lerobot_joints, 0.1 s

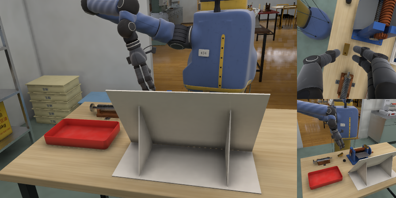R joints 126 45 -112 114 -69 36 142, 668 -163 134, -10 29 -95, 93 36 1, 36, tips 0 -30 176, 15 29 178, -15 29 178. Torso joints 448. Camera 1589 311 492, -82 -43 -38, -44 90 -7
{"j1.pos": 126.3, "j2.pos": 44.6, "j3.pos": -111.6, "j4.pos": 113.6, "j5.pos": -68.8, "j6.pos": 35.9, "j7.pos": 142.2, "grip.pos": 24, "thumb_x.pos": 0.0, "thumb_y.pos": -30.2, "thumb_z.pos": 176.1, "index_x.pos": 15.2, "index_y.pos": 28.5, "index_z.pos": 178.0, "middle_x.pos": -15.2, "middle_y.pos": 28.7, "middle_z.pos": 178.1, "t1.pos": 448.1}

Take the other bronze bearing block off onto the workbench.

{"j1.pos": 131.6, "j2.pos": 37.0, "j3.pos": -112.6, "j4.pos": 110.1, "j5.pos": -74.3, "j6.pos": 39.8, "j7.pos": 129.9, "grip.pos": 24, "thumb_x.pos": 0.0, "thumb_y.pos": -30.8, "thumb_z.pos": 176.0, "index_x.pos": 15.2, "index_y.pos": 27.8, "index_z.pos": 178.0, "middle_x.pos": -15.2, "middle_y.pos": 28.0, "middle_z.pos": 178.0, "t1.pos": 447.2}
